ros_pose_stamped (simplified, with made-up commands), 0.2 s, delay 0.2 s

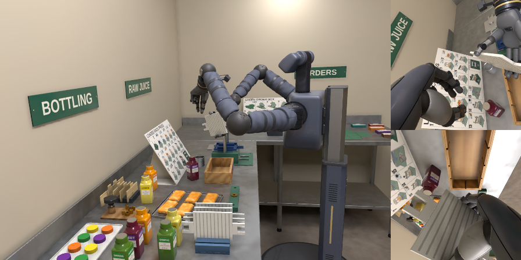R 472 171 1095, 35 94 -3, -28 7 -96, 96, tips 15 -18 120, 21 112 120, 4 102 125, -12 108 120, -28 106 101. L 487 289 1193, 13 3 -99, -65 76 -7, 20, tips 15 -29 124, 24 -64 125, 6 -65 125, -10 -40 66, -22 -39 60. Base. Camera -156 1631 1414, 44 -87 -21, -90 -44 -5
right_pose: {position: {x: 0.4720, y: 0.1706, z: 1.0955}, orientation: {x: -0.681, y: 0.228, z: -0.024, w: 0.696}}
right_gripper: {position: 0.0960}
right_thumb: {thumb_x: 0.0149, thumb_y: -0.0182, thumb_z: 0.1199}
right_index: {index_x: 0.0212, index_y: 0.1115, index_z: 0.1201}
right_middle: {middle_x: 0.0044, middle_y: 0.1016, middle_z: 0.1249}
right_ring: {ring_x: -0.0120, ring_y: 0.1085, ring_z: 0.1203}
right_little: {little_x: -0.0275, little_y: 0.1056, little_z: 0.1014}
left_pose: {position: {x: 0.4865, y: 0.2886, z: 1.1934}, orientation: {x: -0.346, y: 0.936, z: -0.011, w: 0.067}}
left_gripper: {position: 0.0201}
left_thumb: {thumb_x: 0.0153, thumb_y: -0.0294, thumb_z: 0.1242}
left_index: {index_x: 0.0238, index_y: -0.0644, index_z: 0.1252}
left_middle: {middle_x: 0.0060, middle_y: -0.0645, middle_z: 0.1252}
left_ring: {ring_x: -0.0100, ring_y: -0.0404, ring_z: 0.0661}
left_little: {little_x: -0.0215, little_y: -0.0391, little_z: 0.0596}
base: {forward: 0.0000, left: 0.0000, turn_left: 0.000}

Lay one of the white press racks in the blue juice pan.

right_pose: {position: {x: 0.4366, y: 0.0998, z: 1.1174}, orientation: {x: -0.687, y: 0.219, z: -0.017, w: 0.692}}
right_gripper: {position: 0.0947}
right_thumb: {thumb_x: 0.0106, thumb_y: -0.0085, thumb_z: 0.1213}
right_index: {index_x: 0.0211, index_y: 0.1043, index_z: 0.1228}
right_middle: {middle_x: 0.0040, middle_y: 0.0956, middle_z: 0.1254}
right_ring: {ring_x: -0.0120, ring_y: 0.1052, ring_z: 0.1212}
right_little: {little_x: -0.0273, little_y: 0.1044, little_z: 0.1019}
left_pose: {position: {x: 0.4972, y: 0.3108, z: 1.1766}, orientation: {x: -0.543, y: 0.840, z: -0.002, w: 0.021}}
left_gripper: {position: 0.0204}
left_thumb: {thumb_x: 0.0158, thumb_y: -0.0289, thumb_z: 0.1245}
left_index: {index_x: 0.0243, index_y: -0.0646, index_z: 0.1253}
left_middle: {middle_x: 0.0060, middle_y: -0.0646, middle_z: 0.1252}
left_ring: {ring_x: -0.0101, ring_y: -0.0403, ring_z: 0.0658}
left_little: {little_x: -0.0209, little_y: -0.0391, little_z: 0.0590}
